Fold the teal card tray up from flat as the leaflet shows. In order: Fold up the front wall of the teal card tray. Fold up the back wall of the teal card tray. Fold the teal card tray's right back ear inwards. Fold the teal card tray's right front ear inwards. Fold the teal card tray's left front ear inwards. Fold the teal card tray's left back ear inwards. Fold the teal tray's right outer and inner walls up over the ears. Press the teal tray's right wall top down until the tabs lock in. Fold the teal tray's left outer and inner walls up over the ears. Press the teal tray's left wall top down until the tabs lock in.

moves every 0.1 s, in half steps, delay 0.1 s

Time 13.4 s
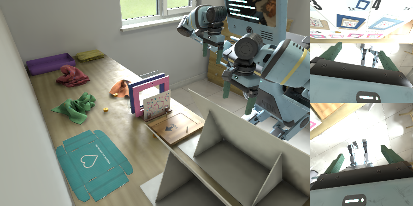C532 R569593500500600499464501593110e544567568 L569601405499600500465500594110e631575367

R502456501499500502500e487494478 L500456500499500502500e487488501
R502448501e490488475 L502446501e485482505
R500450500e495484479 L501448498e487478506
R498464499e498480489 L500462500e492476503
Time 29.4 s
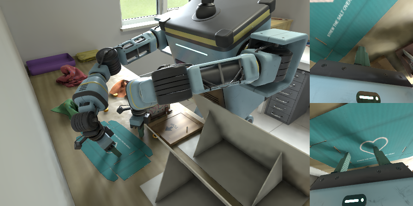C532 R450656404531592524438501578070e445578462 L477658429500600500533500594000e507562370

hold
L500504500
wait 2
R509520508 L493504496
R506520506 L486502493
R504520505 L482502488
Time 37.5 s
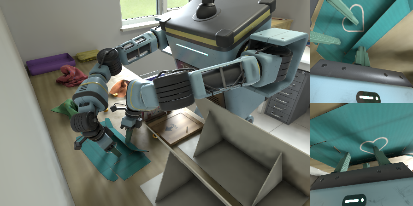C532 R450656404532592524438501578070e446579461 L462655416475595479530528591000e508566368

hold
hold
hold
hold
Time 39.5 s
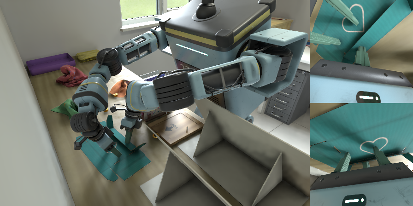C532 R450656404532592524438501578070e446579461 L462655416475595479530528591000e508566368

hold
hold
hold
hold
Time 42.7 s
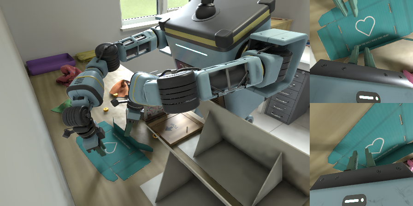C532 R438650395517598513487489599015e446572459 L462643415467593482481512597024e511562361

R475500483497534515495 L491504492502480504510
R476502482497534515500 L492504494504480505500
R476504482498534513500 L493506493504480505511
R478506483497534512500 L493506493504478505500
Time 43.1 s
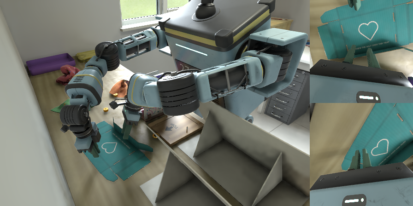C532 R433650391510599508514491599009e446571458 L460644414467592479466509594045e511564361

R477506484497534512500 L494506494504476505511
R478508486495534511500 L496506495504476505500
R480510484496536509491 L494508494504476505510
R480512487496536509500 L494508494504478505500
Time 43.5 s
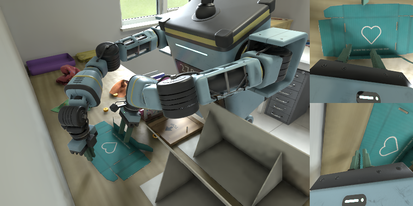C532 R428651388504600502540496592000e447572456 L458645412468591476449505586066e511567362

R484512487496534509500 L494508494505478503504
R488512492498534506500 L495508497503482502500
R492514494498534503500 L497508498502484504500
R497518498499532502500 L498508496502488504500
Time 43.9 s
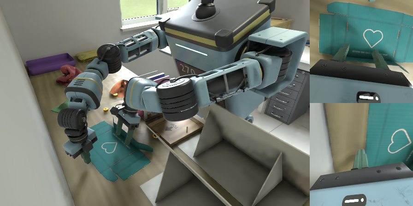C532 R426654386500600500562500578000e449573455 L458647412469591474438501578070e511569363

R500520500500530500500 L498508496502490501500
R500520500500524500500 L497506498
R500516500499518502500 L497504501500496500500
L498502499
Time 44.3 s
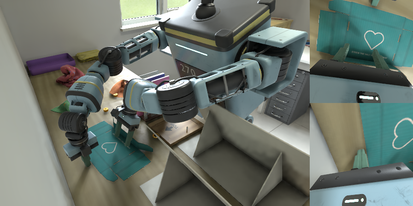C532 R426657386500600499574501567000e450575454 L457648411470591473434500575070e511570363

hold
R500508500501500498500
hold
hold
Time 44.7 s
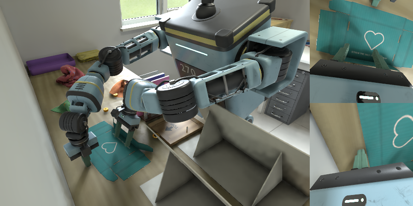C532 R426657386500600499575500567000e450575454 L457648411470591473434500575070e511570363

hold
Le494476506
Le489454517
L499500502e488446521
L499500502502500501500e488446525
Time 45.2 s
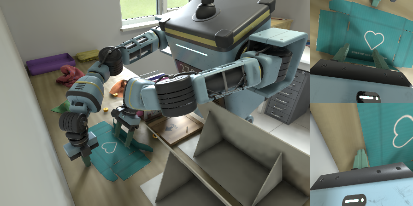C532 R426657386500600499575500567000e450575454 L457648411469591473434500576070e509563366

L500502500e492462519
Le497480512
hold
hold
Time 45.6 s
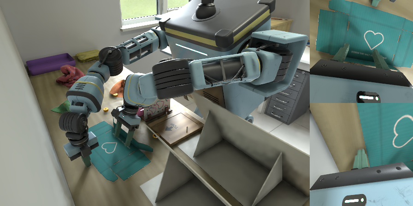C532 R426657386500600499575500567000e450575454 L457648411469591473434500575070e508557369

hold
hold
L498506499
L498516499
L498524499
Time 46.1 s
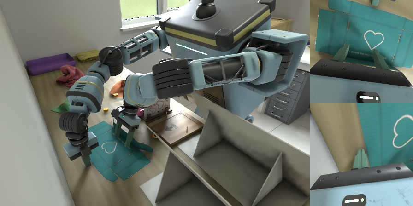C532 R426657386500600499575500567000e450575454 L457650411469591474434500576070e508558369

L497528498
L497528498e499526502
L498526499e502532497
L501524498e503532495
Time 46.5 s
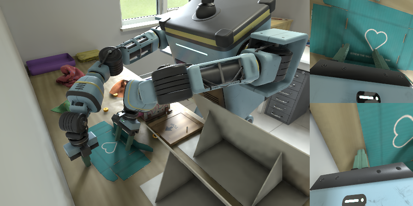C532 R426657386500600499575500567000e450575454 L457655411469591474434500576070e508564369

L499522497e502528497
L499524497e500524500
L499528497e501522503
hold
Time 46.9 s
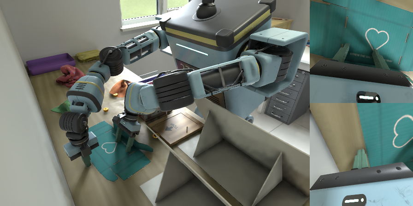C532 R426657386500600499575501567000e450575454 L457656411468591473434500576070e508567369

hold
hold
R502506504
R504504508
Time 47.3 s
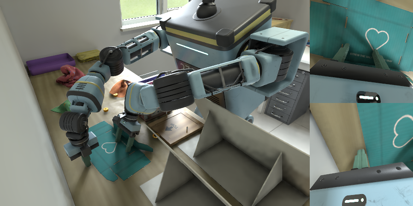C532 R426657386499600499575501566000e450575454 L457656411468591473434500576070e508567369

R508504510
R509502511
hold
R504504505
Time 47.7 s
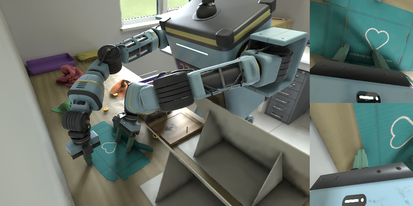C532 R427657387499600499575502567000e448574457 L457656411468591473434500576070e508567369

hold
hold
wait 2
R504500505504500498500
R504498505
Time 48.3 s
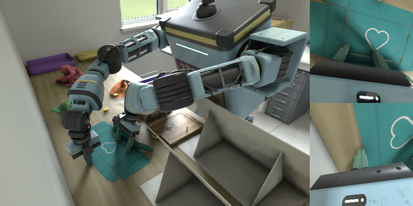C532 R427657387499600499575502566000e448574457 L457656411469591473434500576070e508567369

R506494506505498496500
R506490506507498493500
R508486510508500491500
R511482512511500488500
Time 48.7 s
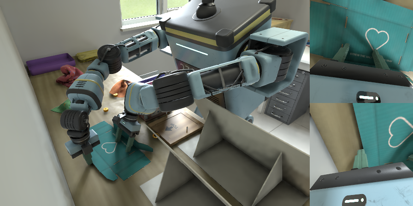C532 R427654387501600501575498566000e448573456 L457656411469591473434500576070e508567369

R516482516513498484500
R521486519514498483500
R527490525516498484500
R529496529514498486500
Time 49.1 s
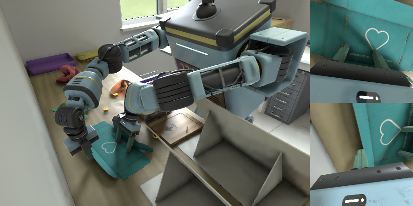C532 R430649390510599509574486566000e449572454 L457656411469591473434500576070e508567369

R530504530509498489500
R527504525504500493500
R525506524
R523514523
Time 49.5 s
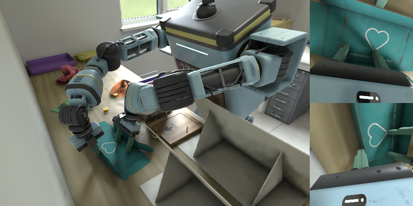C532 R436650396515598513573480565000e446571459 L457656411468591473434500576070e508567369

R518520517
R513524513e496500507
R509520508e498500503
R504518505
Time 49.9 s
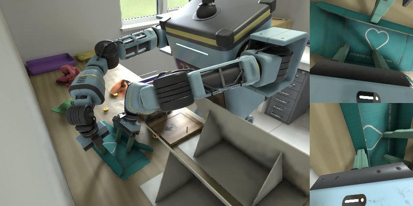C532 R439653398515598513573480565000e444570461 L457656411468591473434500576070e508567369

R504518505
hold
hold
hold
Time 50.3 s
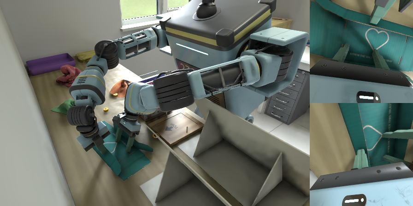C532 R440653399515598513573480565000e444571461 L457656411468591473434500576070e508567369

R501514503
hold
hold
hold
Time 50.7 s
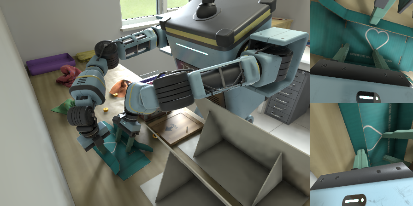C532 R440653399515598513573480565000e444571461 L457656411468591473434500576070e508567369

hold
hold
hold
hold
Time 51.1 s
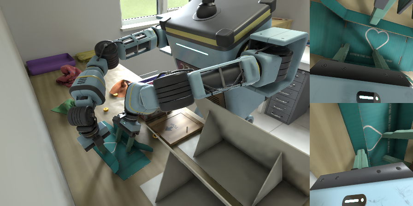C532 R440653399515598513573480565000e444571461 L457656411468591473434500576070e508567369

hold
hold
hold
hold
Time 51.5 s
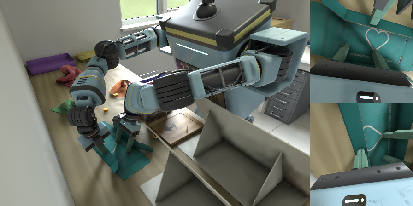C532 R440654399516598513573480565000e444571461 L457656411468591473434500576070e508567369

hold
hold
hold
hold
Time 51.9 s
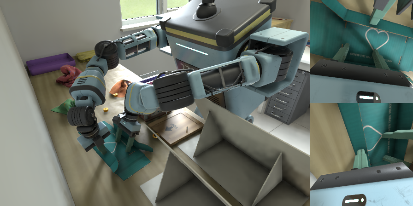C532 R440654399516598513573480565000e444571461 L457656411468591473434500576070e508567369

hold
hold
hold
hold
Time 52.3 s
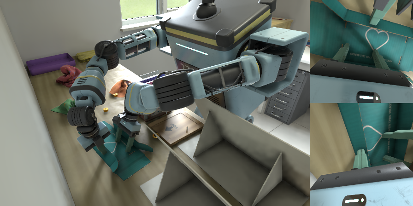C532 R440654399516598513573480565000e444571461 L457656411468591473434500576070e508567369

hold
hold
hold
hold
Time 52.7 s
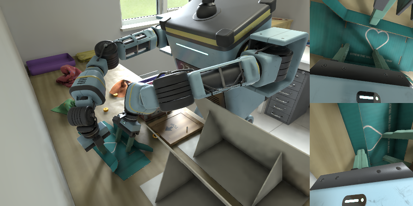C532 R440654399516598513573480565000e444571461 L457656411468591473434500576070e508567369

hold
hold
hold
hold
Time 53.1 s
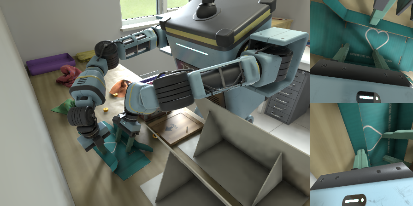C532 R440654399516598513573480565000e444571461 L457656411468591473434500576070e508567369

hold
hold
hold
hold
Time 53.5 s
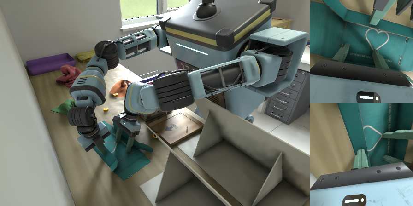C532 R440654399516598513573480565000e444571461 L457656411468591473434500576070e508567369

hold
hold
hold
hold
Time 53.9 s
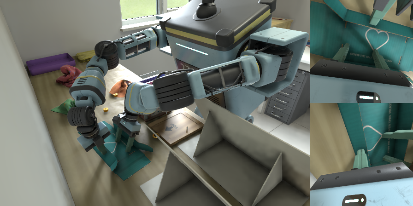C532 R440654399516598513573480565000e444571461 L457656411468591473434500576070e508567369

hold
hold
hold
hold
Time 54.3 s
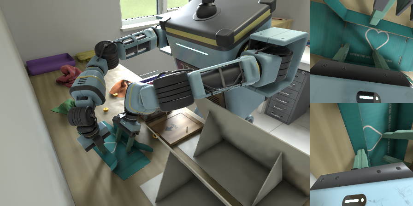C532 R440654399516598513573480565000e444571461 L457656411468591473434500576070e508567369

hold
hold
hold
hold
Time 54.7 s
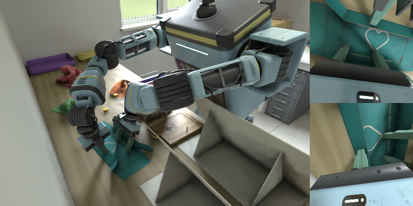C532 R440654399516598513573480565000e444571461 L457656411468591473434500576070e508567369

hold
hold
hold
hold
